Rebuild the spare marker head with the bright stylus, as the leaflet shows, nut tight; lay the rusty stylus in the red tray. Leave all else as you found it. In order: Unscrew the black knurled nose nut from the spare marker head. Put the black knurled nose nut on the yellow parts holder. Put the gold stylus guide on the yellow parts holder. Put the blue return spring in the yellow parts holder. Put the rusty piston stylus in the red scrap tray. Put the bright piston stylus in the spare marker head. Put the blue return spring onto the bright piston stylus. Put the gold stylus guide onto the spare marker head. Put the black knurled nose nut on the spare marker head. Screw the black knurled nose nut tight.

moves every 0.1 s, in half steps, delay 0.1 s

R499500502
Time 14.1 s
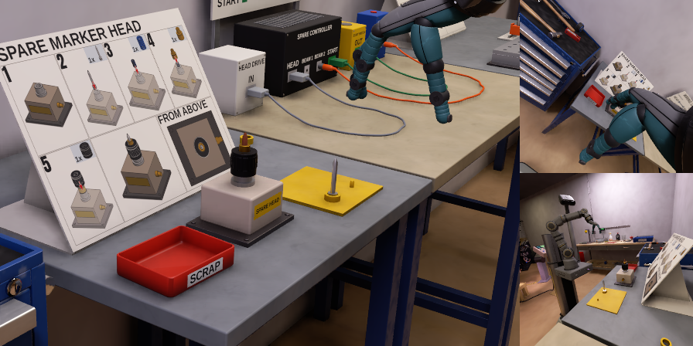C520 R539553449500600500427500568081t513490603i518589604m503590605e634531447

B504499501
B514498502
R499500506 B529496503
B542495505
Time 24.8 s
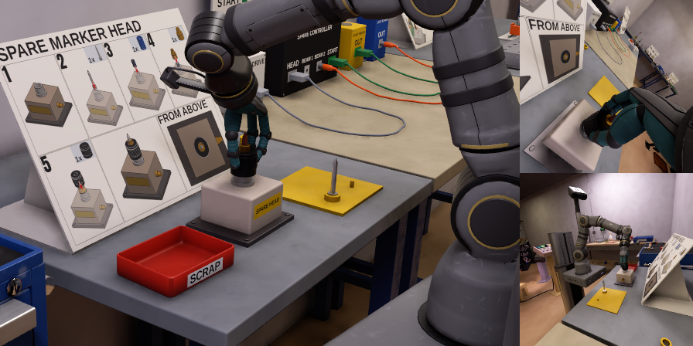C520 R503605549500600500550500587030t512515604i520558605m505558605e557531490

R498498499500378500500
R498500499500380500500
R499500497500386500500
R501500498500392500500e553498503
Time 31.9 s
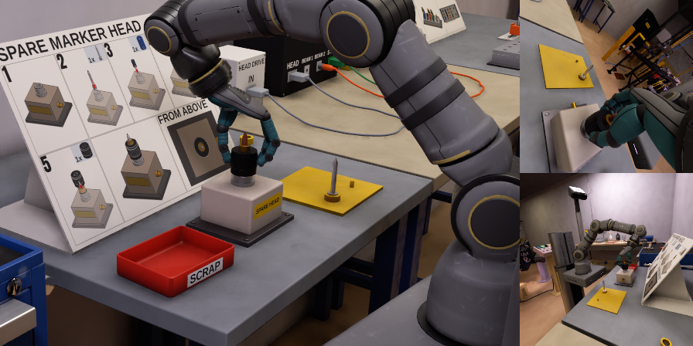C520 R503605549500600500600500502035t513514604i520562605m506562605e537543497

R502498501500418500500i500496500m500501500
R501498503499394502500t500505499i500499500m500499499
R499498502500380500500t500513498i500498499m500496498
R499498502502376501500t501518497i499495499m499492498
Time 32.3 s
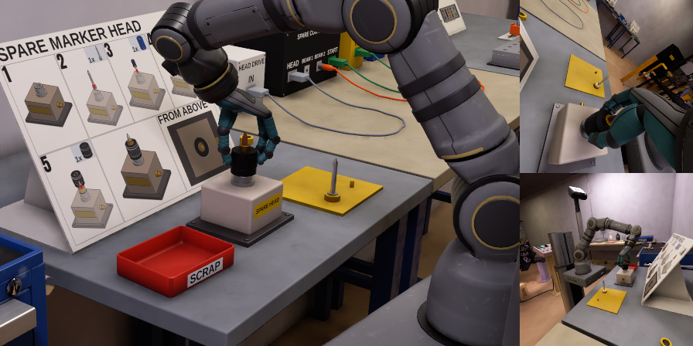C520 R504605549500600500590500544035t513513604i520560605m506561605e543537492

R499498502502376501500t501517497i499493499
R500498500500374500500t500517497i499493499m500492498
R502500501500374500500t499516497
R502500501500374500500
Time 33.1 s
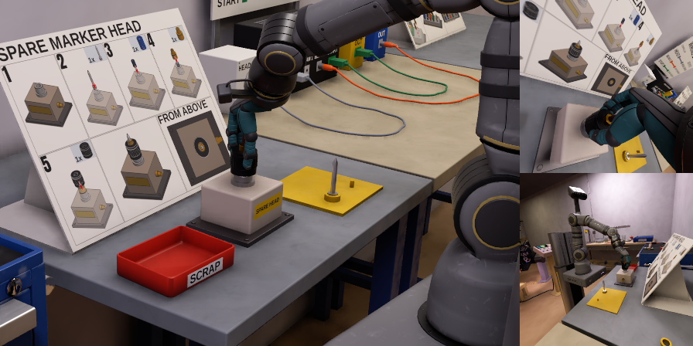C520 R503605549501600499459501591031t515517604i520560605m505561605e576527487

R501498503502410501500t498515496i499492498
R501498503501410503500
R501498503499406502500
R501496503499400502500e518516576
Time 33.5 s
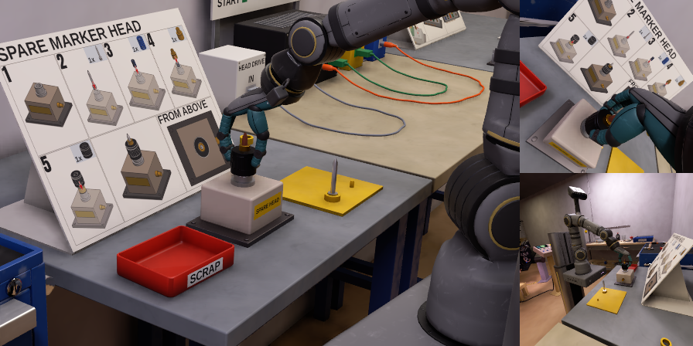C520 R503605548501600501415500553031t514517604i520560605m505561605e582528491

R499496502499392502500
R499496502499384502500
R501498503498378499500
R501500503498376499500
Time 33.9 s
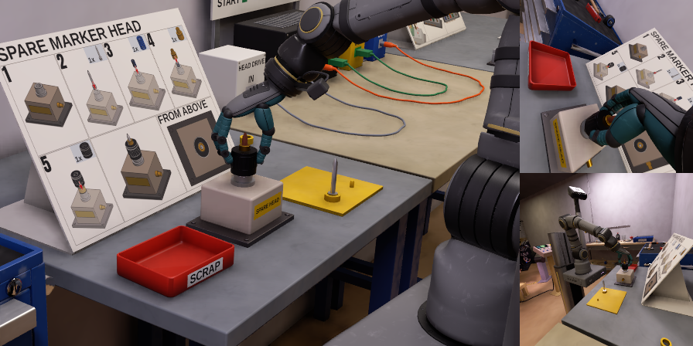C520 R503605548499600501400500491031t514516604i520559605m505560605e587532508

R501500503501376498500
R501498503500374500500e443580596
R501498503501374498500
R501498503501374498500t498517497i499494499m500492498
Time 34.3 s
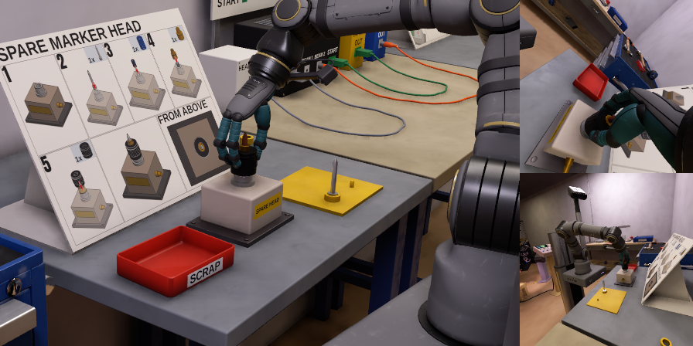C520 R503605548499600500434500425031t514516604i520559605m505560605e584547529

R501498503501376498500e399554535
R501498503498394499500
R499498502499434497500
hold
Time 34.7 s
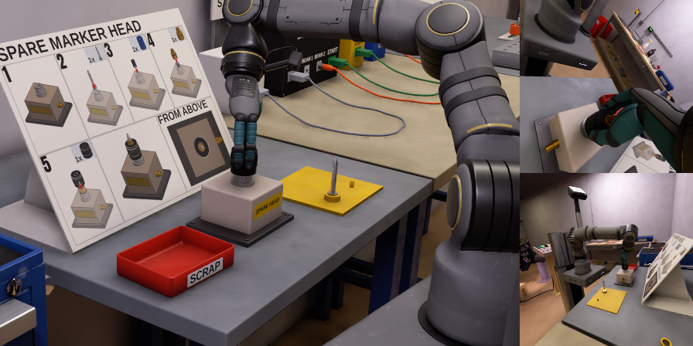C520 R503605548499600500502500400031t514516605i520559605m506560605e568557537

hold
Rt497516496
hold
R500500500500500500500
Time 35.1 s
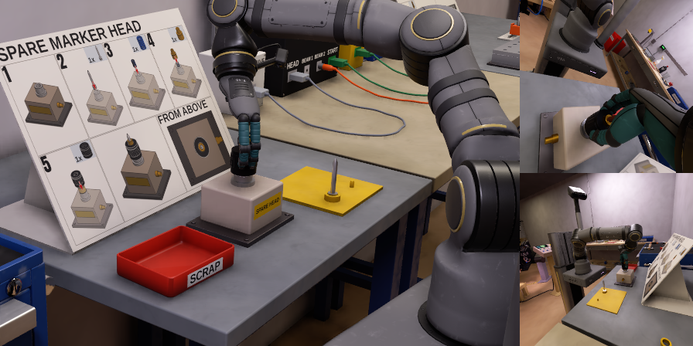C520 R503605548500600500515500401031t514516605i520559605m506560605e565558537

hold
hold
hold
R497498501500508500500t498511498i500496499m500495499
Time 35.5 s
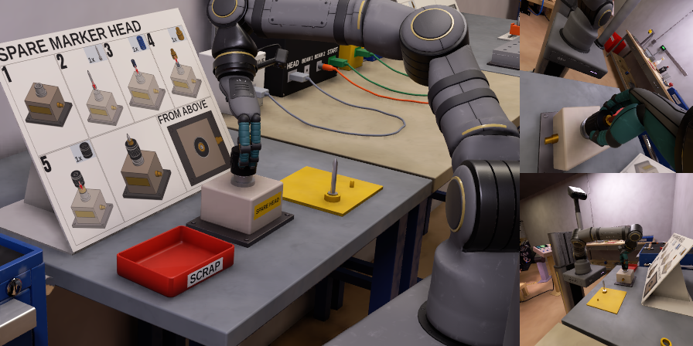C520 R503605548500600500515500401031t513516604i520559605m506560605e565558537

R497498501500516500500t499503500i500499500m500499500
R499498502500536500500t500499500i500501500m500501500
R499498502502560501500t500499500i499502500m500501500
R498496503502588501500t500498500i499502500m500502500
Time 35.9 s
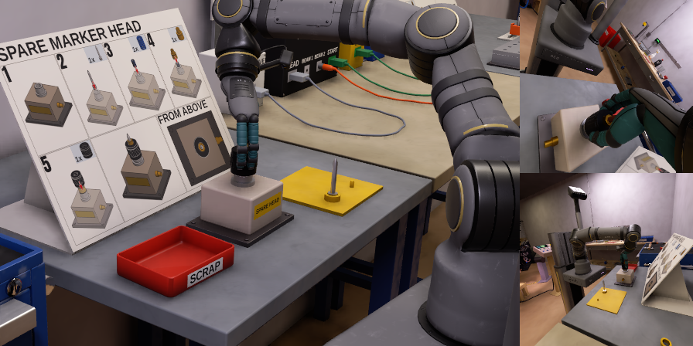C520 R503605548500600500503500400034t513514605i521560605m506561606e567558537

R499496502500610500500t501498500i500502500m500502500e582444462
R501496503499622502500t501496500i500506500m500506500
R501496503499626502500t500496500
R501496503499628502500t500499500e559420405
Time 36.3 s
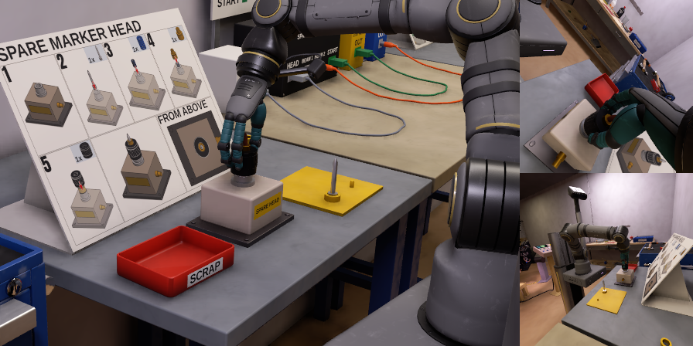C520 R503605548500600501442501418041t513511605i520564605m506565606e580549532

R501496503497628501500t499501500
R501496503499628502500
R502498504500628500500
R502502504500620500500e466444361
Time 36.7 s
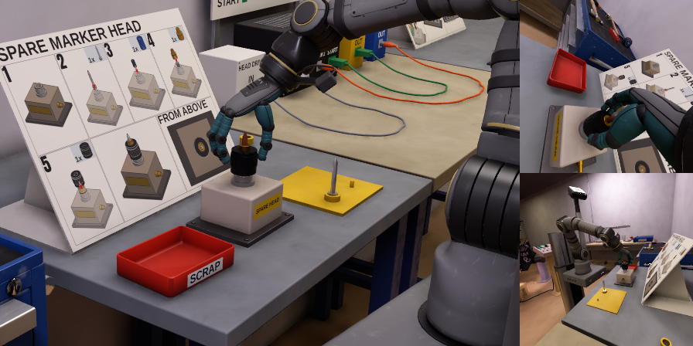C520 R503604548500600500402500482044t513511605i520567605m506567606e587536514

R502506504498612499500e471468393
R501506503498604499500
R500502504500596500500
R499502502500592500500
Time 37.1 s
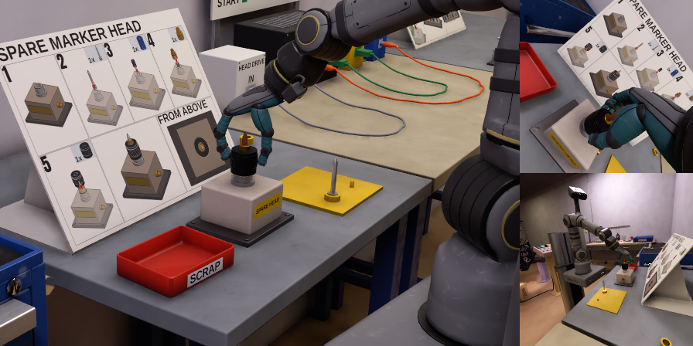C520 R503604549501600500412501548043t513511605i520567605m506567606e583528493

R497500501499592502500
R499498502501598503500
R498498503502604501500
R500498504503612499500
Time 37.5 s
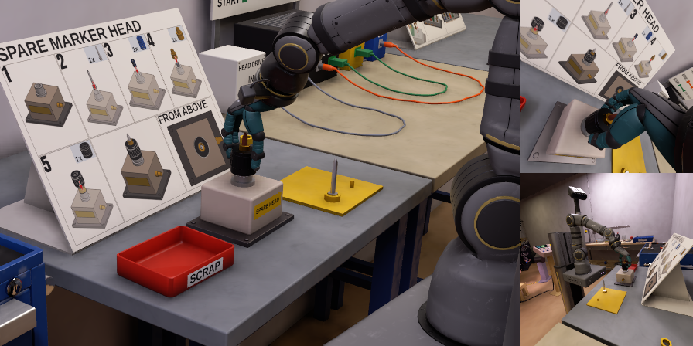C520 R503605549501600499452501588043t513511605i520567605m506567606e578527487

R498498503503620499500
R501498503503626499500
R500498500502628501500
R501500498500628500500
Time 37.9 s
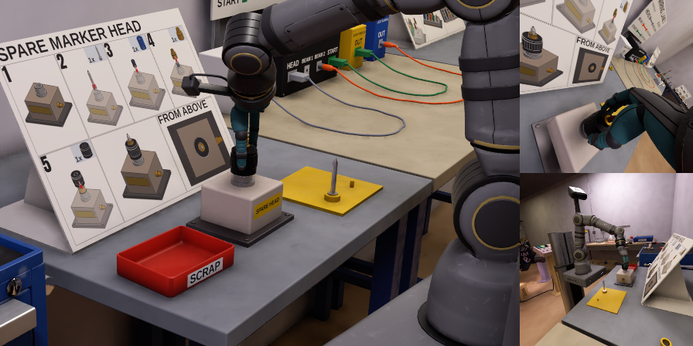C520 R503605549500600500523500597043t513511605i520567605m506567606e566528488

R501500498500626500500e391540513
R501500498498626499500
R499498497498624499500
R499500497498626499500
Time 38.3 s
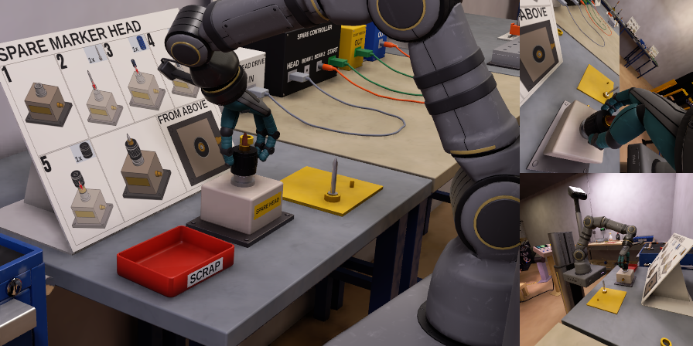C520 R503605549499600500584500554043t512511605i520567605m506567606e548534490

R500500500500608500500
R500500500500570500500
hold
hold
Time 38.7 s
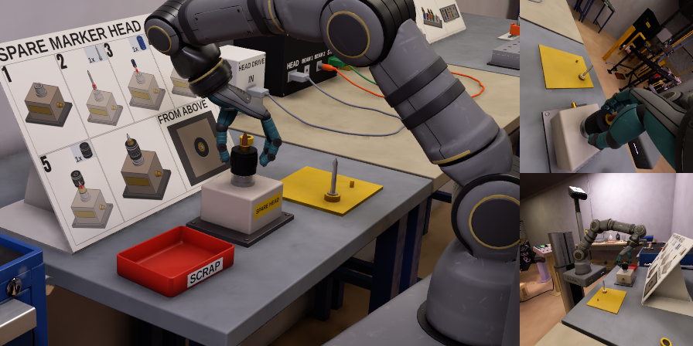C520 R503605549500600500600500498043t513511605i520567605m506567606e536543496

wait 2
R501500503498498499500t500505500i500496500m500495500
R501500503500496500500i500495500
R501500503500490500500t500505500i500495500m500495500
R502498501500484500500t500499500i500495500m500494500
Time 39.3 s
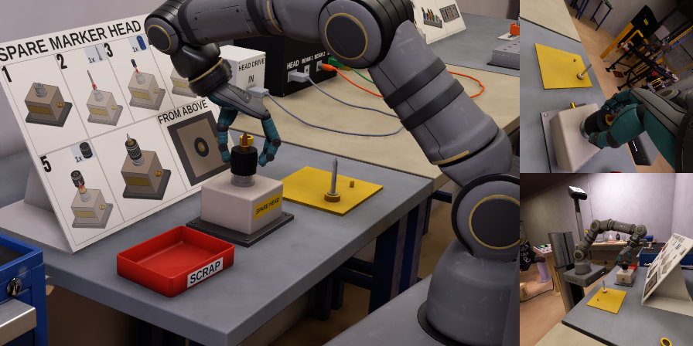C520 R503605549500600500600500498038t512513605i520564605m506564606e536544497

R502498501500466500500t500499500i500495500m500494500
R502498501500446500500i500495500m500499500
R501498503500418500500t500502500i500499500m500499499
R498500503500394500500t500509499i500497499m500496498
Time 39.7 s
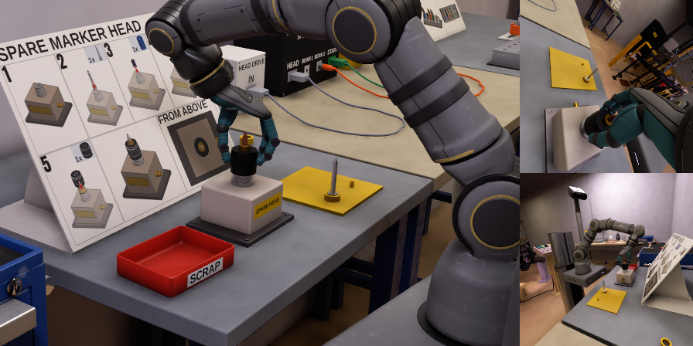C520 R504605549500600500599500516035t513513605i520560606m506560606e538541495

R498500503500380500500t501515497i499494498m499492497
R499498502500374500500t501517496i499492498m499491497
R500498500500372500500
R500498500500372500500t499517497i499492499m500491498
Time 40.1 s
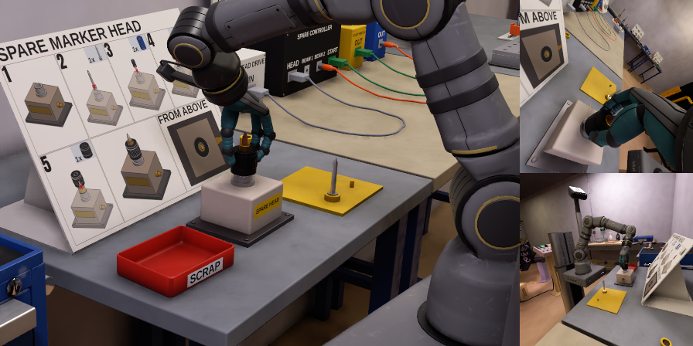C520 R503605549500600500567500574031t514515604i520559605m505559605e551533489

R500498500502372501500
R500498500500374500500
R500498500499374502500
R500498500499376502500
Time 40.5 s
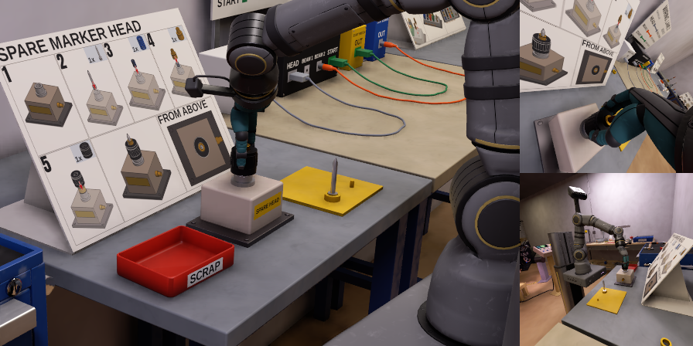C520 R503605549501600500496500600031t514516605i520559606m505559605e569527487

R502498501501384503500e562502514
R502498501502396501500t498515497i499492498m500490497
R502498501502400501500e547510549
R501496503502396501500
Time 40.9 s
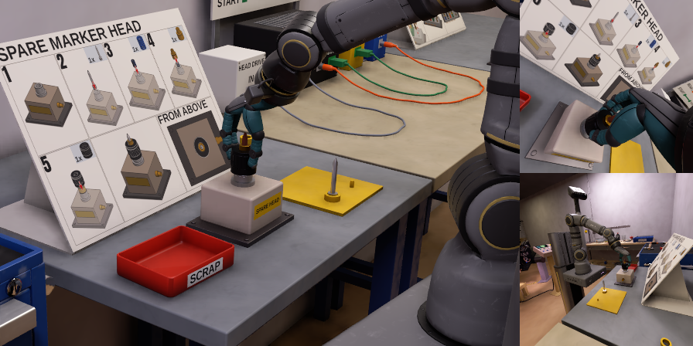C520 R503604549501600500432501573031t514516605i520559606m505560606e581527489

R501496503499390502500e564536615
R501496503499382502500
R501500503497378501500t497516496
R501500503498374499500
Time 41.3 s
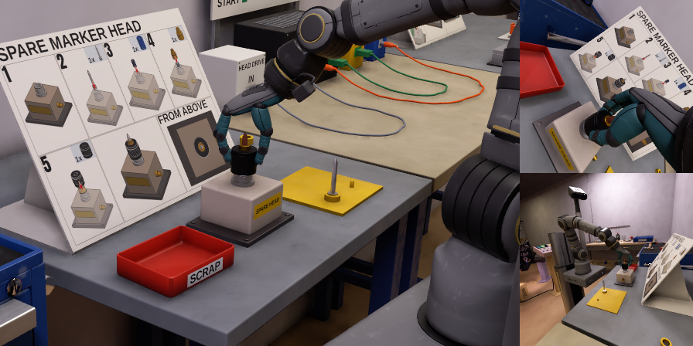C520 R503604548500600501401500517031t514515605i520559605m505559606e591533505

R501500503498374499500
R501500503500374500500
R501500503500374500500
R501500503500374500500
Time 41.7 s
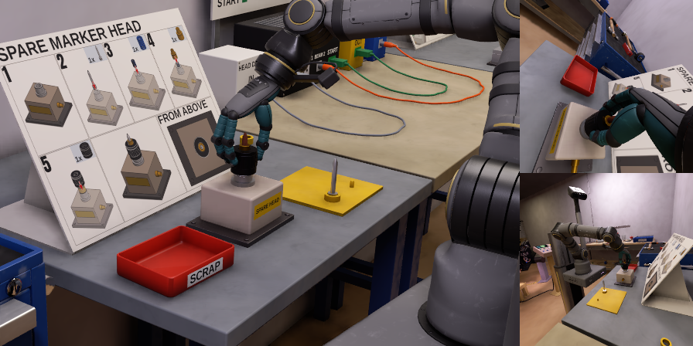C520 R503604548500600500417500444031t513515605i520558605m505559606e592549529

R501500503498374499500e395556549
R501500503501372498500
R501500503501382498500
R499500502501420498500
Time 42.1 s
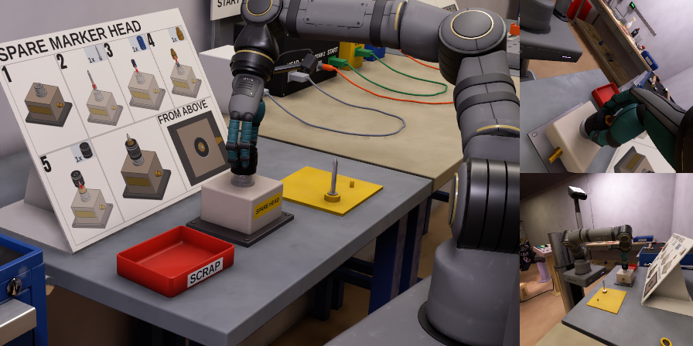C520 R503604548499600500479500402031t513516604i520558605m505559606e576560540

hold
R499498502500488500500
hold
hold
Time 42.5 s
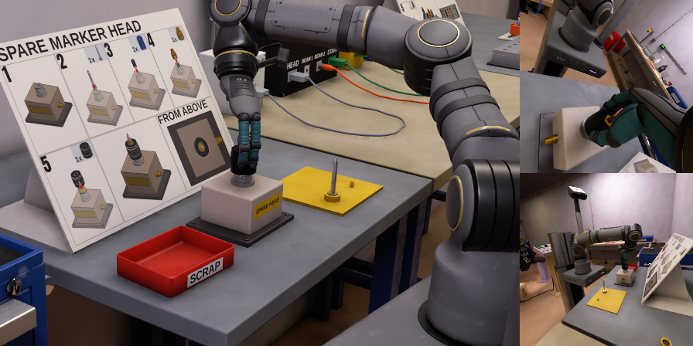C520 R503604548500600500514500401031t513515604i520558605m505559606e567563540

R499500502500506500500t498511498i499495499m500493498
R497500501500516500500t499503500i500499500m500498500
R497500501500536500500t500499500i500501500m500501500
R496498502500558500500t500499500i500502500m500501500
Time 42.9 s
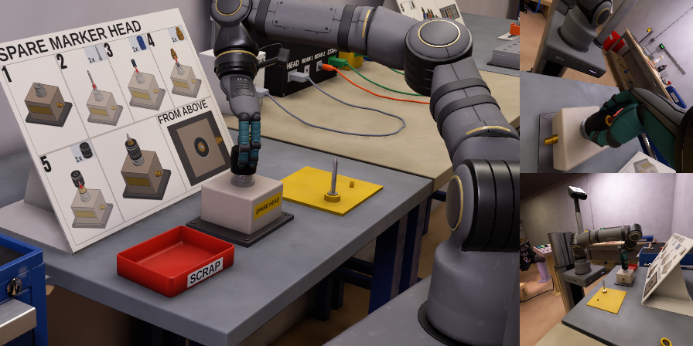C520 R503604548500600500512500401032t513515605i520559605m505560606e568563541

R498498503500586500500t500498500i500502500m500502500e572464485
R501498503500608500500i500502500m500502500
R501498503500622500500t501495500i500507500m500507500
R501498503500626500500t500497500m500506499
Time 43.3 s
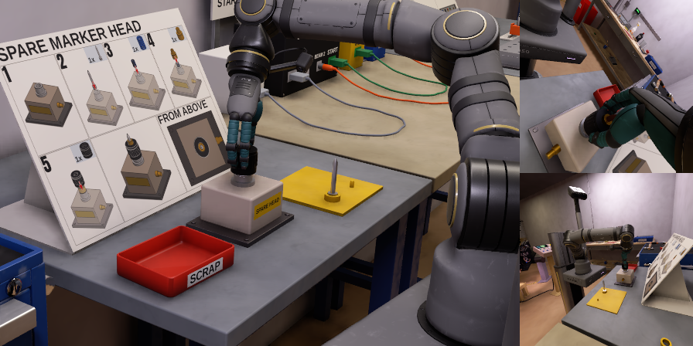C520 R503604548500600501467501406036t513513605i521562606m505562606e578558538

R499498502499628502500t500499500i499504500
R500498500499628502500t500501500m500501499e554414394
R502498501499628502500
R501498503499626502500
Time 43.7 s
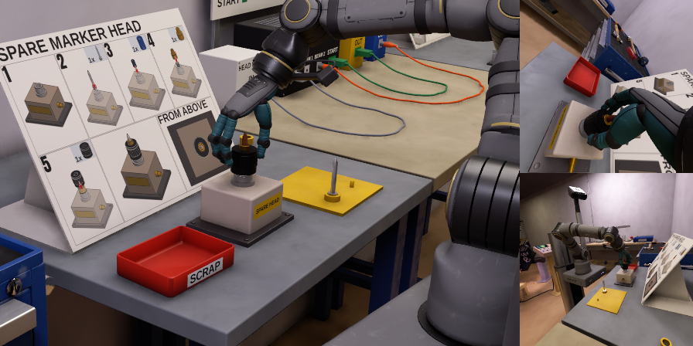C520 R503604548500600501411501455044t513510605i520567606m505567605e592545525

R501500503499624502500
R501502503500622500500e443436356
R501506503500614500500e443460385
R501508503500604500500
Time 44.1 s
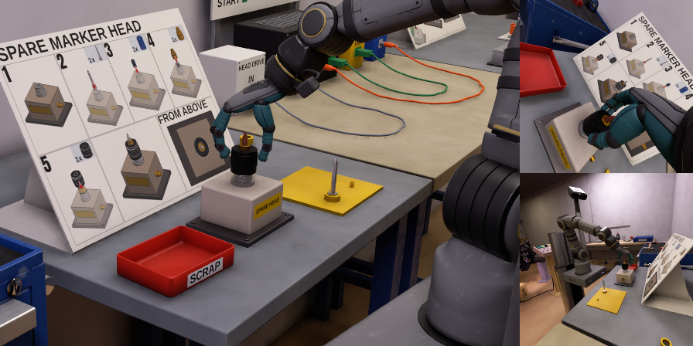C520 R503603549500600500404500529043t513511605i520567606m505567605e588530500

R501506503499600502500
R499502502499600502500
R499500502499604502500
R498498503502612501500
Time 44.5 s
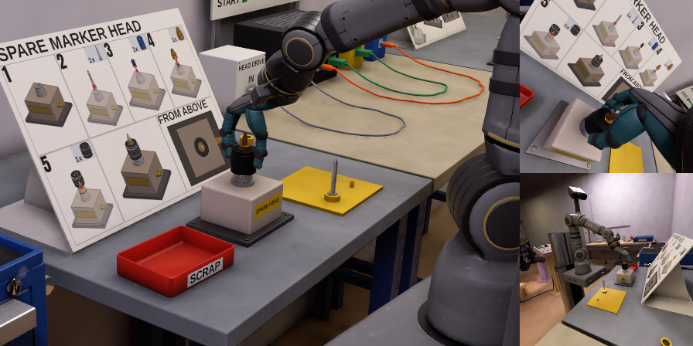C520 R503605549501600499440501580043t513511605i520567606m505567605e580527488

R500498504502620501500
R498496503503626499500
R500498500503626499500
R501498498500626500500
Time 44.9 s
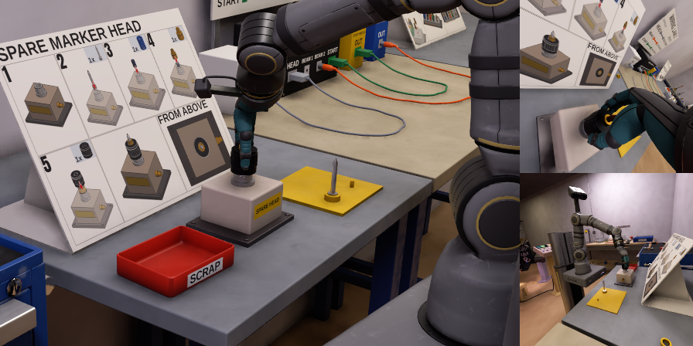C520 R503604549500600499506501600043t513511605i520567606m505567605e568528487

R501498498500626500500e390538505
R500498500500626500500
R498500499500626500500
R499500497500626500500
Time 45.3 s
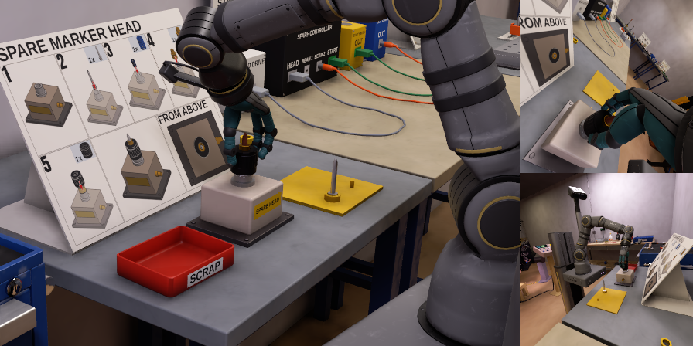C520 R504604549500600500574500568043t513511605i520567606m505567605e549534489

R501500498498620499500
R500500500498586499500
hold
R500498500499514502500
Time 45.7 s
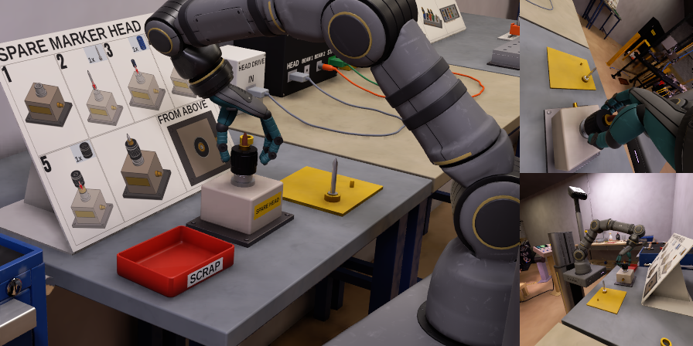C520 R503604549500600500600500503043t513511605i520567606m505567605e536543495

hold
hold
R501500503500498500500t500503500i500498500m500498500
R501500503500494500500t500505500i500495500m500495500
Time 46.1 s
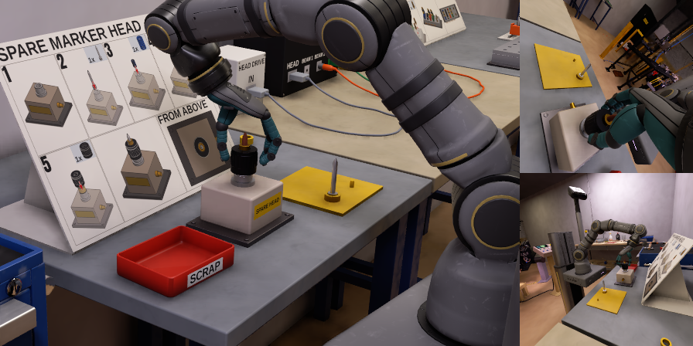C520 R503604548500600500600500497043t513511605i520567606m505567605e535544496

R502500501500490500500t500505500
R502498501500484500500t500505500i500494500m500495500
R502498501500468500500t499500500i500494500m500495500
R502498501500446500500i500494500m500495500
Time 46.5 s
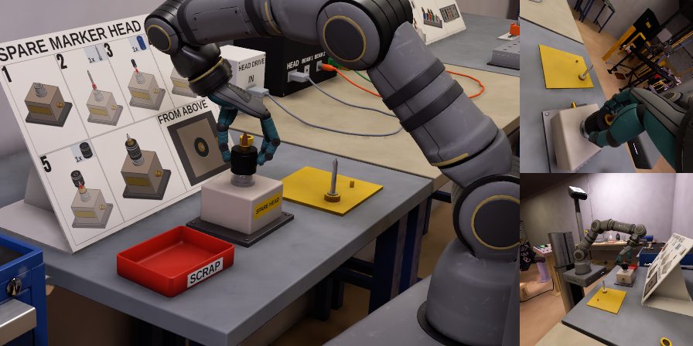C520 R503604549500600500600500502035t513514605i520562606m505562605e536543495

R502498501500416500500t500504499i500498499m500499499
R501500503500394500500t501511498i500496499m500498499
R498500503500380500500t501518496i499493498m500496498
R498498503500376500500t501518496i499492498m500494498
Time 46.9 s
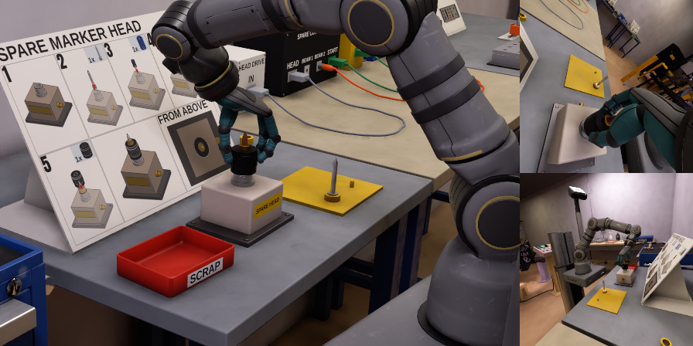C520 R504604549500600500590500544033t513514605i520560605m505560605e543537490

R499498502500374500500t501518496i499491498m500493498
R499498502502374501500
R499498502502374501500
R499498502500374500500i499491498
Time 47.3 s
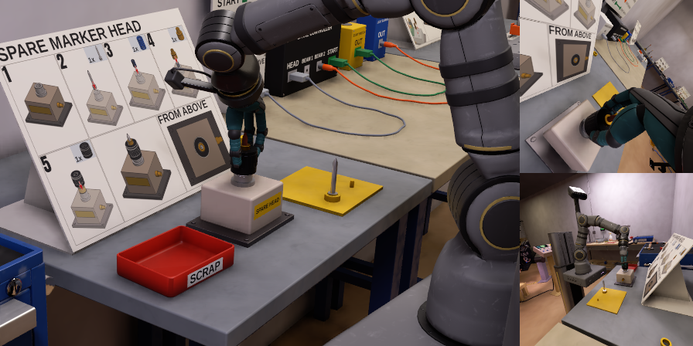C520 R503604549500600500534500594031t513516604i520560605m505560605e560529487

R499498502500376500500
R499498502500380500500
R499498502499390502500
R499498502499398502500e546504525
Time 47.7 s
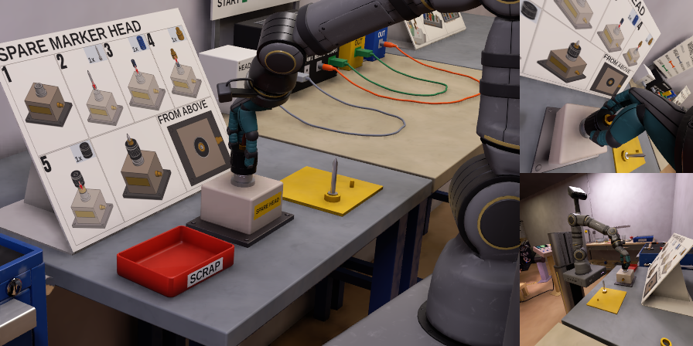C520 R503604549501600500459500591031t513516604i520560605m505560605e577527487

R499496502499404502500
R499496502501400503500e547516571
R499494502499396502500
R500496500500386500500e562552633
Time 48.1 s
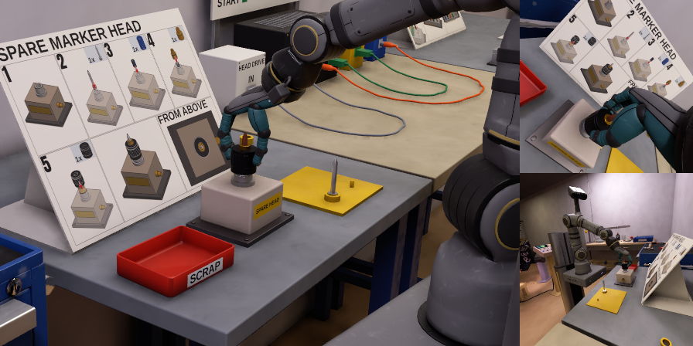C520 R503604549501600500414500551031t513516604i520561605m505560605e584528493

R500498500500380500500
R500498500500376500500
R500498500500374500500
R500498500500374500500
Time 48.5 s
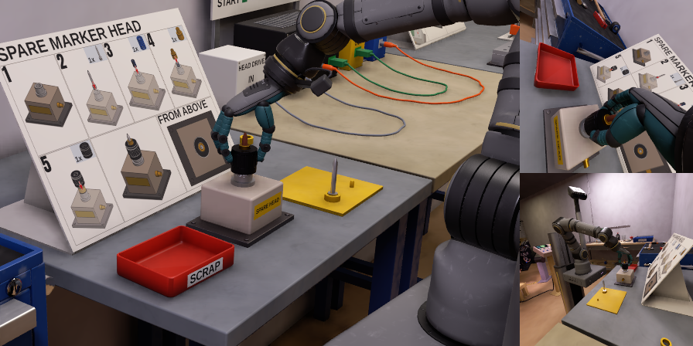C520 R503604549500600500402500483031t513516604i520561605m505560605e594539517

R501498498500374500500
R501498498500374500500
R501498498501374498500
R501498498501374498500
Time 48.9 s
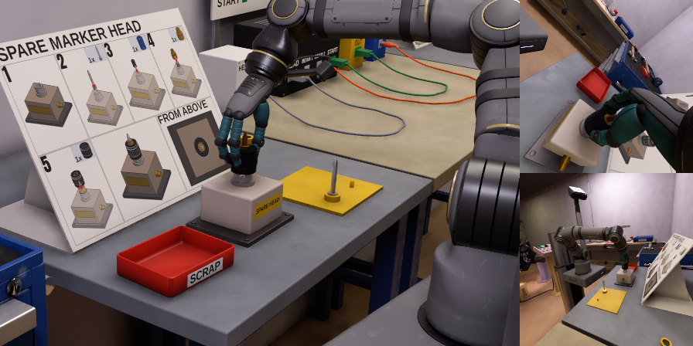C520 R503604548499600500442500419031t513516604i520561605m505560605e586555536

R503498499501380498500
R502498501500414500500
R502498501500454500500
hold
